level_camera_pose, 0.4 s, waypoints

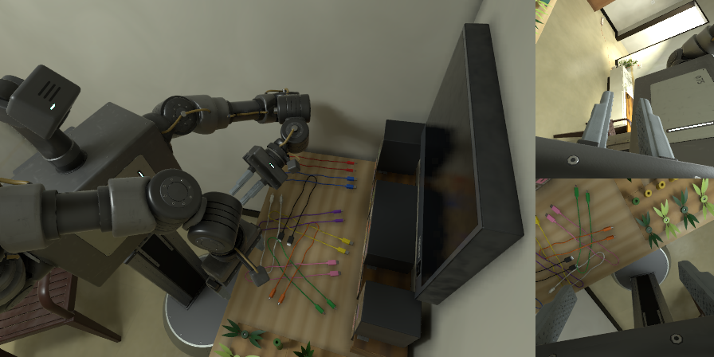R -135 617 223, 0 100 0, -56 0 -83, 110. L -154 625 411, -71 22 -67, -54 -77 33, 25. Base. Camera 1084, -11 80 59, 99 13 0
R466654306500600500444500417110 L461656353429522433446423533025 B500500500

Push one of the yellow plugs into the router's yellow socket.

L480687342469543415423436496025
